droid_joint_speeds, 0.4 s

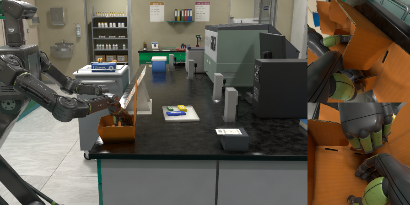R joints 56 20 -74 79 60 -51 -2, 521 18 17, -1 0 -100, 54 84 0, 41, tips 15 18 124, 21 74 125, 4 75 125, -12 78 122, -27 79 109. L joints 33 39 -49 100 55 -40 -69, 535 112 47, 72 -1 -70, 5 100 4, 0, tips 14 -40 125, 21 -53 125, 4 -52 125, -13 -52 122, -28 -50 110. Torso joints 441. Base. Camera 568 -1660 600, 8 97 -25, 100 -8 -1

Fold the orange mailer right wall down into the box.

[0.10, 0.34, 0.11, 0.62, 0.03, -0.31, 0.25, 0.29, 0.000, -0.028, -0.001, 0.000, 0.026, -0.001, 0.001, 0.026, -0.001, 0.000, 0.022, 0.000, 0.000, 0.022, 0.000, -0.02, -0.01, 0.00, -0.02, -0.02, 0.03, -0.01, 1.00, 0.003, 0.003, 0.002, 0.000, -0.003, 0.000, 0.000, 0.000, 0.000, 0.000, 0.000, 0.000, 0.000, 0.000, 0.000, 0.001, 0.000, 0.000, 0.000]
